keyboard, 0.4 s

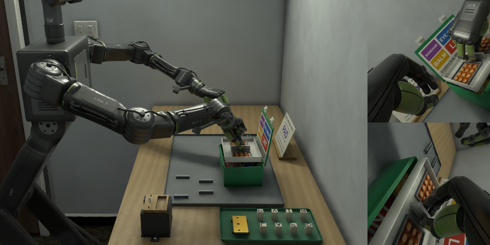R 195 663 1495, 52 85 -1, 1 0 100, 4, tips 15 38 124, 23 56 125, 6 57 124, -10 43 56, -22 42 51. L 142 603 1665, 41 87 -27, -72 50 49, 6, tips 15 -36 125, 24 -57 125, 6 -57 125, -10 -40 66, -22 -39 59. Base. Camera 778, -1 35 94, 100 2 0

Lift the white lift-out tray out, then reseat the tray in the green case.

R> r4 x4 L> x1
